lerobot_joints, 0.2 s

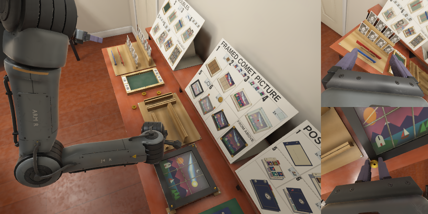R joints -35 8 31 108 -68 -65 -97, 165 -394 38, 0 0 -100, -63 -78 0, 24. L joints -38 32 8 115 -18 -12 -128, 394 327 172, 80 -26 -53, -8 -94 34, 94. Torso joints 606. Base. Camera -54 -654 807, 44 45 -78, 71 -70 -1
{"right_j1.pos": -34.7, "right_j2.pos": 8.3, "right_j3.pos": 30.7, "right_j4.pos": 107.9, "right_j5.pos": -68.3, "right_j6.pos": -65.0, "right_j7.pos": -97.3, "right_grip.pos": 25, "left_j1.pos": -37.9, "left_j2.pos": 32.4, "left_j3.pos": 7.6, "left_j4.pos": 115.3, "left_j5.pos": -18.5, "left_j6.pos": -12.4, "left_j7.pos": -127.6, "left_grip.pos": 100, "t1.pos": 605.7, "forward.pos": 0.0, "left.pos": 0.0, "turn_left.pos": 0.0}

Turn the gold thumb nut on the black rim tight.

{"right_j1.pos": -32.1, "right_j2.pos": 1.7, "right_j3.pos": 36.0, "right_j4.pos": 107.9, "right_j5.pos": -68.1, "right_j6.pos": -68.9, "right_j7.pos": -86.1, "right_grip.pos": 41, "left_j1.pos": -37.8, "left_j2.pos": 32.3, "left_j3.pos": 7.5, "left_j4.pos": 115.2, "left_j5.pos": -18.4, "left_j6.pos": -12.3, "left_j7.pos": -127.6, "left_grip.pos": 100, "t1.pos": 606.0, "forward.pos": -0.1, "left.pos": 0.0, "turn_left.pos": 0.0}
